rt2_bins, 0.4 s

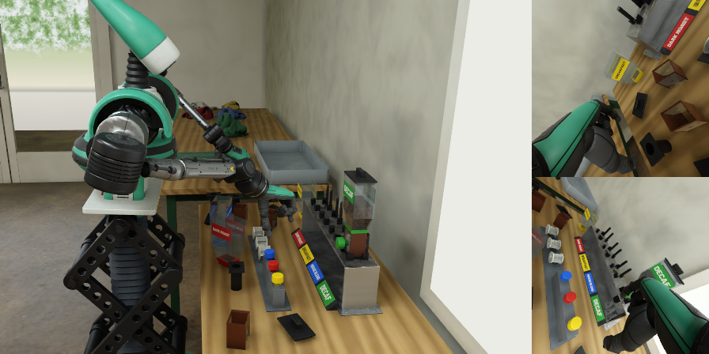R 394 -226 986, 25 -2 -97, 73 66 17, 51, tips 15 1 124, 15 91 126, 6 44 74, -10 40 66, -21 39 59. L 343 452 914, 1 43 -90, -100 4 1, 46, tips 15 -5 125, 15 -89 126, 6 -44 73, -10 -40 65, -21 -39 59. Base. Camera 196 -1385 1484, 13 95 -30, 99 -13 2

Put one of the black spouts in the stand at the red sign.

0 112 161 89 108 116 180 119 128 128 128 128 128 128 128 128 128 128 128 128 128 128 128 120 150 86 137 127 128 123 128 130 127 128 126 127 128 128 129 128 128 129 128 128 128 128 128 128
